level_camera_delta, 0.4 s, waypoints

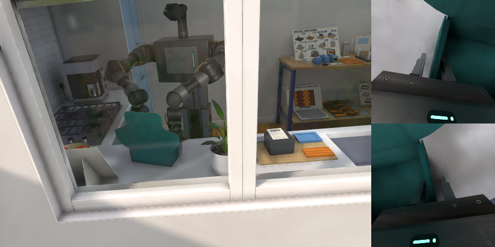R -332 743 1271, -17 94 -30, -94 -7 33, 35. L -117 745 1194, -5 94 -34, -94 7 33, 35. Base. Camera 779, -4 43 90, 100 9 0

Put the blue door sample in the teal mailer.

R500439506499500492500 L510435510504499507500 B500500500
